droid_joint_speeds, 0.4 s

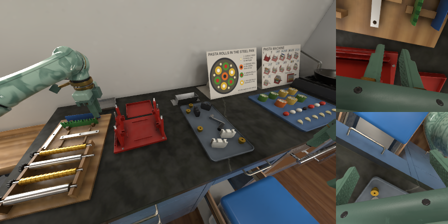R joints 105 76 -77 122 148 -131 21, 391 -350 1058, 1 0 -100, -96 26 -1, 110. L joints 93 67 -70 99 138 -132 12, 478 397 1025, -1 0 -100, 93 38 -1, 24. Torso joints 292. Base. Head 12 39. Camera 168 17 1338, 76 16 -63, 20 -98 0

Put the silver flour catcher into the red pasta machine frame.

[0.00, 0.00, 0.00, 0.00, 0.00, 0.00, 0.00, 0.00, -0.10, -0.49, 0.12, -1.14, -0.44, 0.10, -0.53, 0.78, 0.000, 0.000, 0.000, 0.000, 0.00, 0.00]
